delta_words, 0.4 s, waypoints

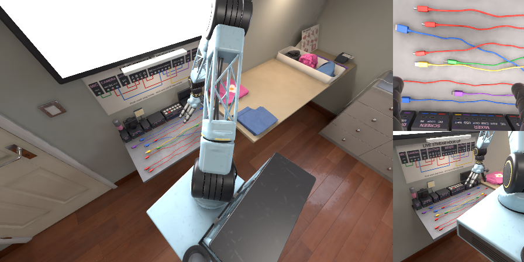R -2 812 754, 0 100 -1, -81 -1 -59, 152, tips 0 -93 176, 30 124 158, 0 90 178, -30 124 158. Base. Camera 994, 0 81 59, 100 0 0

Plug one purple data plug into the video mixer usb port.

R left 45 down 47 away 54 cw 13 tipright 1 close 19t500514500i500501499m500485500r500501499 B500500500
